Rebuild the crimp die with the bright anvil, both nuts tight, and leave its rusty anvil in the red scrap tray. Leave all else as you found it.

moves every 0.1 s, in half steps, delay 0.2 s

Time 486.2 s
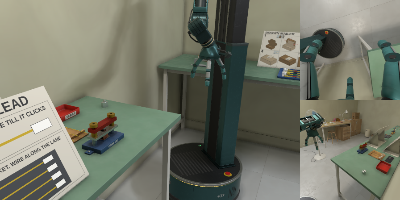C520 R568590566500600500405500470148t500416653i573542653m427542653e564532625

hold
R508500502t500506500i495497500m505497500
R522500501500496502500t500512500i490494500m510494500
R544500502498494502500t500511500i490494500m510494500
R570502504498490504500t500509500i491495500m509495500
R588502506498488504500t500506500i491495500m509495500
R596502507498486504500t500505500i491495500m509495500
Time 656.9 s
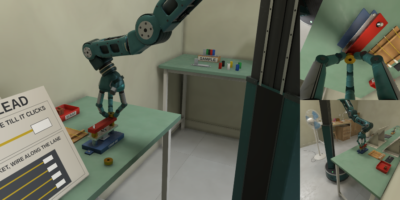C520 R464605497494600504415493552024t500480652i517510652m482510652e504524469

R498500500500612502500i489493494m512491493
R498500500500612502500m512491493
R498500500500612502500m512491494
R498500500500612502500m512491494
R500500500500612502500m512491493
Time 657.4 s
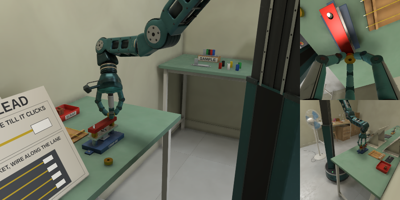C520 R464605497501600507502493600024t500480652i517510651m482510652e514531469

R500500500500612500500m512491493
R500500500500612500500m512491493
R500500500500612500500m512491493
R500500502502612500500m512491493
R500500502502610500500m512491493
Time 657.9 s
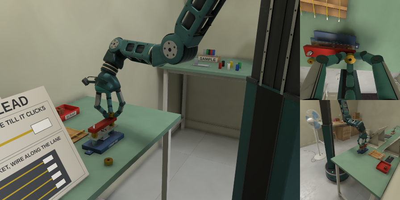C520 R464605497507600502587493548024t500480652i517510651m482510652e526540460

R502500500502608500500i489493495m512491494
R500500500502594502500i489493495m512491494
R500500500500554502500i489493495m512491494
R500500500500518500500i489493494m512490493
Ri489493494m512490493
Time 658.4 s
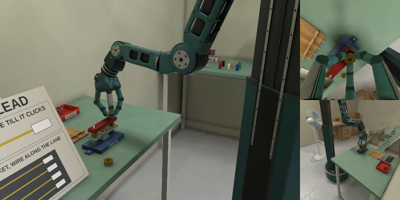C520 R464605497506600497591493459024t500480652i518510652m482510652e530544453

Ri489493494m512490493
R500498500500500500500t500507497i493495497m508494496
Rt500502499i498499499m502498499
R500498500500496500500t500499500i501500500m499500500
R500496500500484500500t500499500i501501500m499501500
R500496500500462500500t500498500i501501500m498501500
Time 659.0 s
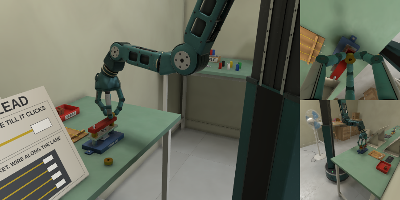C520 R464605497506600497590493456025t500479652i518510652m482511652e530544452

R502498500500428500500t500498500i502501500m498501500
R502500500500402500500t500493500i506503500m495503500
R500500500498390500500m495503500
R500502500498388500500t500494500
R498500500500388500500t500498500
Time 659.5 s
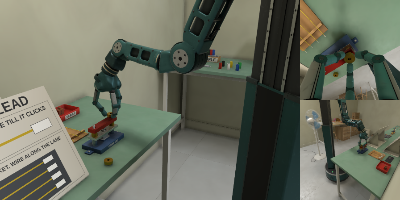C520 R465605497507600501599493514035t500474652i522513652m478513652e527542458

R500500500500388500500
R500498500500388500500
R500498500498388500500
R500500500500388498500
R500500500500388498500
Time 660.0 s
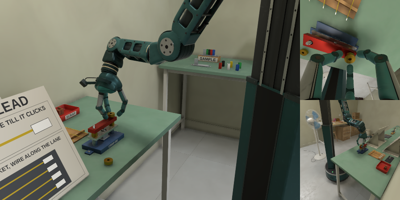C520 R465605497503600507537493593042t500471652i525515652m475514652e517533467

R500500500500388500500
R500498500500388500500
R500498500500388498500
R500498500500388498500
R500500500500388500500
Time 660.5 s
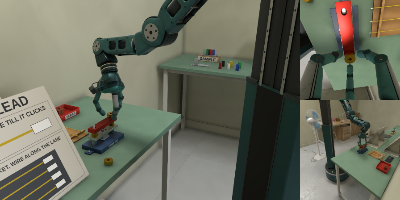C520 R465605498495600506438493578042t500471652i525515652m475514652e506525470

R500500500500388500500
R498500498502388500500
R498500498502388500500
R500500500502388500500
R500500500500388500500
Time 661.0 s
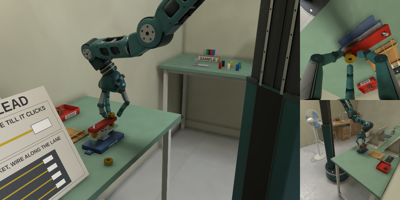C520 R464605498493600499401493486042t500471652i525515652m475514652e507530462

R500502500500388500500
R500502500502388500500
R502500500502388500500
R500500498500388502500
R500500498500390502500
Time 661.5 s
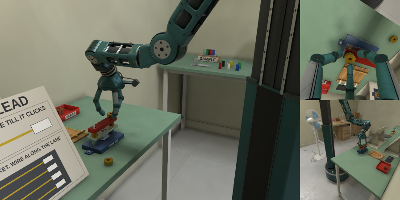C520 R464605498498600494463493407042t500471652i525515652m475514652e518539454

R500500500500390502500
R500500500500392500500
R500500502500404502500
R500500502500442502500
hold
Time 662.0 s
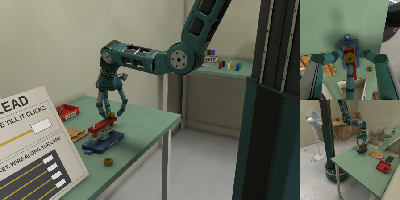C520 R464605497505600494559493420042t500471652i525515652m475514652e528543451

hold
R500500498500500500500
hold
Rt500503500i498499500m503498500
R502502500t500509500i493496500m508496500
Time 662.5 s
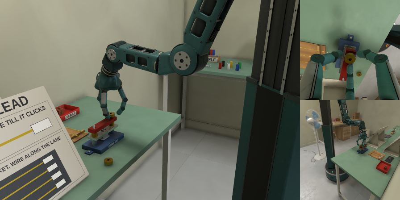C520 R464605498505600495572493431042t500471652i525515652m475514652e529544451

R502504498t500512500i490494500m510494500
Rt500503499i496498499m504498499
R500500498500504500500t500505497i493496496m507496496
R500500498500516500500t500509495i490494494m511494494
R500500500500534500500t500510496i489493495m511493494
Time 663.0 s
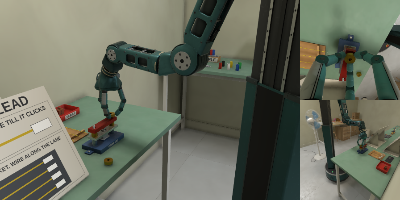C520 R464605497505600495572493431027t500478653i519511652m482510653e529544451

R502500498500568500500
R502500498500596500500
R502500498500610500500
R500500498500612498500
R500500498500614498500
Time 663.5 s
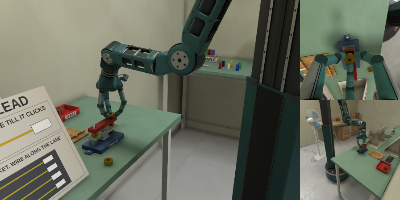C520 R464605497501600493523493403024t500479652i517510651m483510651e524542451

R500498498500614498500
R500498498500612498500
R500500498500612498500
R500500498500612498500
R500498498500612500500
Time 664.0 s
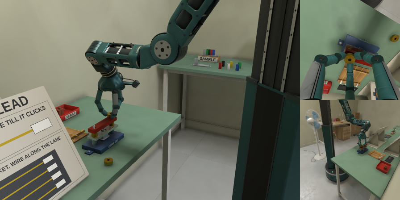C520 R464605497494600496427493432024t500479652i517510651m483510651e511534458

R500498498498612500500
R500500498498612500500
R500498498498612500500i491494495m510492494
R500498498500612500500i491494495m510492494
R500500498500612500500i491494495m511492494
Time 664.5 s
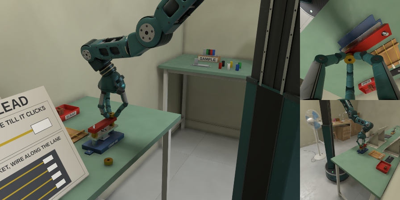C520 R464605497494600503405493529024t500479651i517510651m483510651e504524468

R500500500498610500500i491494495m511492494
R500498500498612500500i491494495m511492494
R500500498500612500500i491494495m511492494
R500500498500612502500i491494495m510492494
R500498498500612502500i491494496m510492495
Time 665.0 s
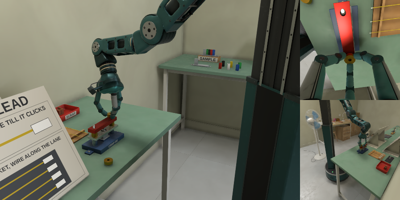C520 R464605497500600507477494597024t500480651i517510651m483510651e511528470

R500500498500612502500i491494496m510492495
R500500498500612502500i491493495m510492494
R502500498500612500500i490493495m510492495
R502500498502612500500i490493495m510492495
R502500498502612500500i490493495m510492495
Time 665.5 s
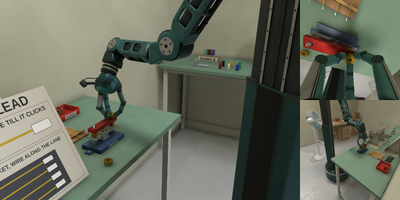C520 R464606497505600504572494569024t500480651i518510651m483510651e523539462

R502500498502612500500i490493495m510492495
R502500498502610500500i490493495m510492495
R500500498502600500500i490493495m510492495
R500500498502562502500i490493495m509492494
Ri490493495m509492494
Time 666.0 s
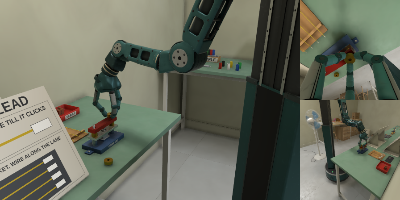C520 R464606497506600497596493473024t500479652i518510651m483510651e530543453

R500500498504504500500i490493495m509492494
R500500498502500498500i490493495m509492495
Ri490493495m509492495
Ri490493495m509492495
R500498498t500506497i493495496m507494496
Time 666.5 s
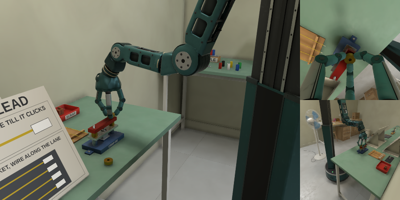C520 R464606497505600496590494456024t500479651i518510651m483510651e530544452

Rt500502499i497498499m502498499
R500498498502496498500t500499500i501500500m499500500
R500496498502486500500t500499500m499501500
R500498498502468500500t500498500i501501500m498501500
R502500500500434498500t500498500i501501500m498501500
R502500500500404498500t500495500i504502500m495503500
R500500500500390500500i505503500m495503500
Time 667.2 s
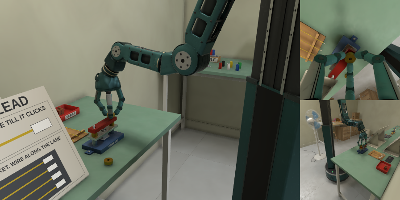C520 R464605497506600498596494472029t500477652i520512652m481511651e530543454

R498500502500388500500t500496501m495503501
R498498502500386500500
R500498500498388500500
R500500500498388500500t500499500i501500501
R500500500498388500500
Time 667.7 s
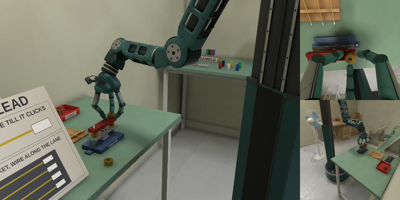C520 R464605497505600505574493567041t500471653i525514652m475514652e522538463

R500498500500388500500
R500498500500388500500
R500500500500388498500
R500500500500388498500
R500498500500388500500
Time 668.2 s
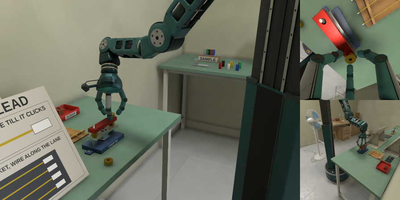C520 R465605497499600507479493598042t500471653i526515653m475514652e509527471

R500498500500388500500
R500500500500388500500
R500500500500388500500
R498500500502390500500
R498500500502388500500
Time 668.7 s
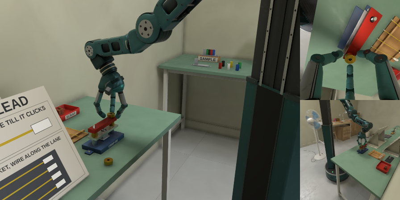C520 R465605497494600502405493531042t500471653i526515653m475514652e504525467

R500500500502388500500
R500500498502388500500
R500500498502388500500
R500500500500388500500
R500500500500388500500
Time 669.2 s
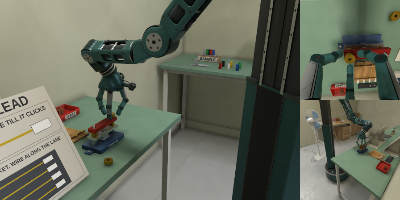C520 R464605497495600496426493434042t500471653i526515653m475514652e513535457

R500502500500390500500
R502502498500390502500
R502500498500388502500
R500500500500390502500
R500500502500398502500
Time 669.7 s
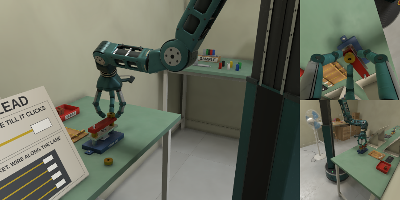C520 R464605497501600493520493402042t500471653i526515653m475514652e526543451

R500500502500434502500
R500500502500474502500
hold
hold
hold
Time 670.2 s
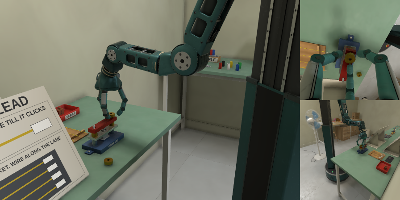C520 R464605498504600495572494431042t500471653i526515653m475514652e529544451

hold
R500502498t500505500i495497500m504498500
R500502498502502498500t500511500i490494500m509495500
Rt500505498i493496497m506497498
R500500500500504500500t500518492i477487487m523487488
R500500500500514500500t500501500i499500500m502499500
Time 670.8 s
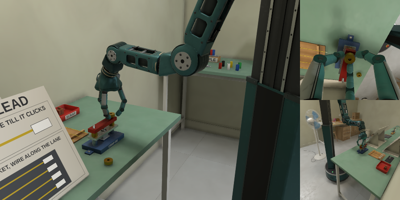C520 R464605497505600496572494430027t500478652i519511653m481511652e529544451

R500498500500532500500t500511496i486492494m513493494
R500498500500564500500t500526486i469482478m530483479
R500500500500592500500t500534478i460477465m539478466
R500500500500606500500t500530482i466480472m534480473
R500498500500610500500t500533478i463478467m537479468
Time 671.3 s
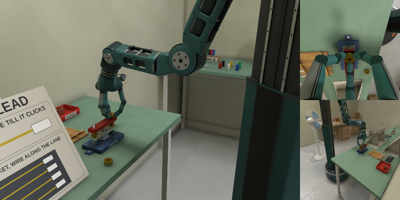C520 R464606497502600494534493406021t500479651i516509651m484509651e526543451

R500498500500610500500t500536475i460477462m539477463
R500498500500610498500t500538473i459476459m541476460
R502498500500610498500
R502498500500610500500i459476459
R502498500498610500500t500537474
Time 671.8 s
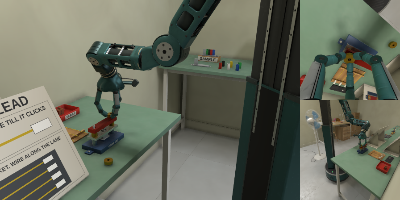C520 R464606497496600495438494422021t500480651i515509651m484509651e513536456

R502498500498610500500
R504498498498610500500
R504498498500610500500
R502498498498608500500
R502498496498608500500
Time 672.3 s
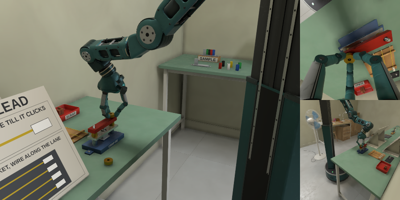C520 R464606498494600502401493513021t500480651i515509651m484509651e504526466

R502498496498610502500
R502498496500610502500
R502498496500610502500
R502498496500612502500
R500498496500612502500
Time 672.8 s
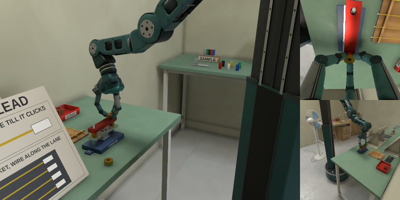C520 R464606498498600507457493590021t500480651i515509651m484509651e507526471

R498498496500606504500
R496498502500568504500t500533477i456473458m540476460
R496498504500528502500
Rt500531478i455473457
R496498504500506502500
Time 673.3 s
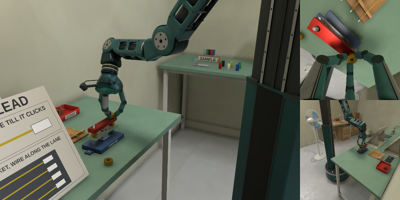C520 R465606496502600506524494597021t500484649i519511652m485509651e516533468

hold
Rt500524485i463478471m534481472
Rt500509496i485491493m513492493
R496496506500502500500t500499500i500500501m500500501
R498496506500492500500t500499500i501500500m499500500
R498500506502474500500t500499499m499500499
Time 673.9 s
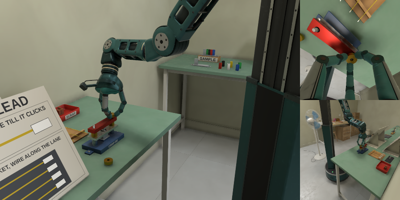C520 R465606496502600506525494597022t500483650i520512652m484509651e516533468

R500502504502440502500t500500499i501501499m499501499
R500500504500408502500t500496500i504503500m494503500
R500500502500394500500t500486501i510506500m487507501
R498500500500392498500t500479501i511507500m485509501
R500500498500392498500t500484501m489506501
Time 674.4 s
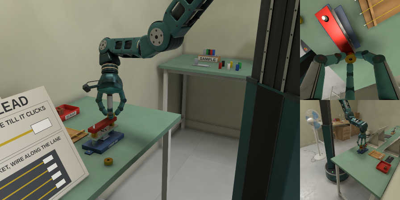C520 R465605498497600506474493596032t500478651i523513652m480512651e509527471

R500498498500392500500t500494501i505503500
R502498498500392500500
R502498500502394500500
R500500500502394498500
R500502498502394498500
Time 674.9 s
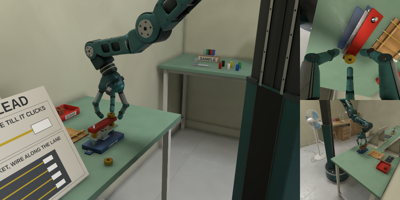C520 R465605497493600501405493529060t500461652i533519652m467519653e504526467

R498500498500392500500
R500498498500400500500
R502484500502438500500
R502468498502476500500
R501458490500486500500
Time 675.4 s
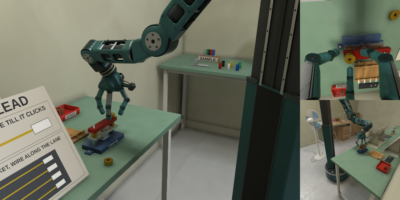C520 R465605497495600496420493440060t500462652i533519652m467519653e511534458

R501460480500476500500
R502476466500458500500
R504496452500444500500
R503508444500436500500
R503512442500432500500
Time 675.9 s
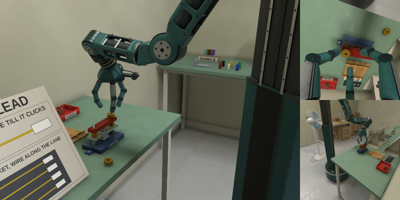C520 R465596492496600495440494421060t500462652i533519652m467519653e517539451

R503516444500432500500
R503516446500432500500
R503516444500434500500
R505516444500434502500
R505516444500432502500
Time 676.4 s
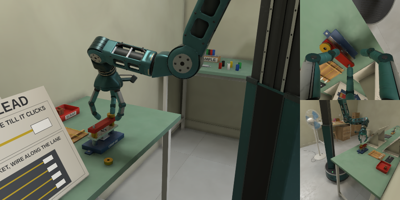C520 R466600477501600494498494400060t500462652i533519652m467519653e529545442

R503514444500432500500
R503514444500432500500
R503516444498434502500
R505522446498434502500
R503532448500438500500
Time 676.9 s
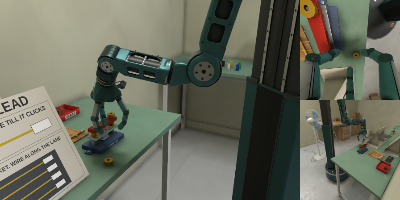C520 R467604461504600496558495419060t500462652i533519652m467519653e541548437

R504550458500450500500
R502566470498464500500
R501562484498480502500
R500544494
R502524500
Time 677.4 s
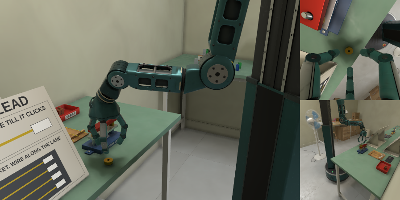C520 R468617450505600498588494454060t500462652i533519652m467519653e545549436

hold
hold
hold
R498512500t500503500i498499500m503499500
R498524500t500508500i493496500m507496500
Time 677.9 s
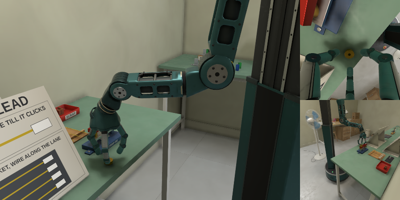C520 R468621450504600498589495454060t500462652i533519652m467519653e545549436

R498528500500498500500t500512500i490494500m510494500
R498526500t500512500i490494500m511494500
R500516500t500512500i490494500m511494500
Ri490494500m510494500
Rt500503499i496498499m505497498
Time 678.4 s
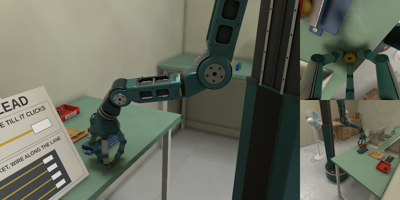C520 R467627450505600498589495455036t500475652i523514652m477513653e543548436

Rt500506497i492496496m508496496
Rt500509496i490494494m510494494
hold
Rm509495496
hold
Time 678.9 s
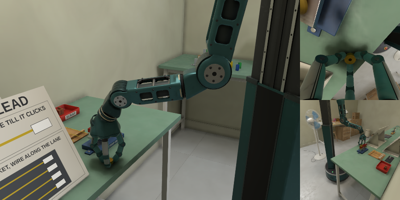C520 R467627450504600498589495455024t500480652i518510652m483510652e543548436

hold
R498496500
R498482502
R498462504
R491434516500502500500
R480412531
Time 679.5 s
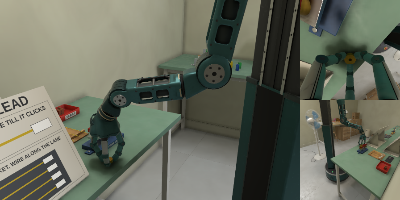C520 R467624450504600498589495455024t500480652i518510651m483510652e544548436

R467412552500504498500
R457424568500506498500
R452438579500506498500
R450448579500506500500
R461462560500504500500
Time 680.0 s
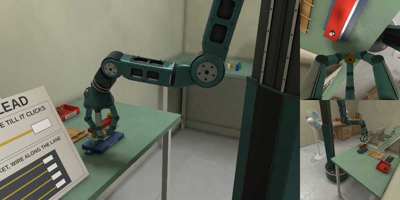C520 R460604463504600497587495452024t500480652i518510651m483510652e535547440

R476474539i492494496m508494496
R489488519500502500500
hold
hold
R500514498i492494496m508494496
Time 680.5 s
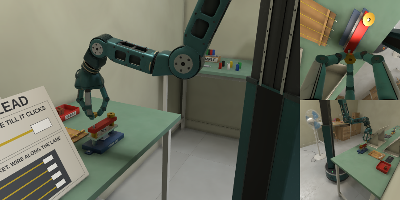C520 R452596475505600497586494449024t500480652i518510651m483510652e526544445

R500530498502498500500i492494496m508494496
R502532498i492494496m508494496
R500524498i492494496m508494496
R500520498500500502500i492494496m508494496
R500518500500502502500i492493496m507494496
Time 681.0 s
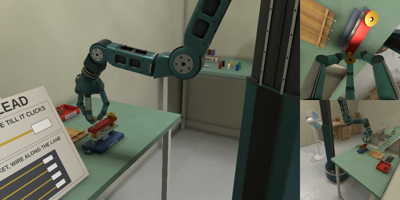C520 R452602474505600498586495450024t500480652i518510651m483510652e527544444

R500512500500514500500i492493496m507494496
R500502500500532500500i492493496m507494496
R502500500500564500500i492493496m508494496
R502500500500592500500i492493496m508494496
R502500500500606500500i492493496m508494496
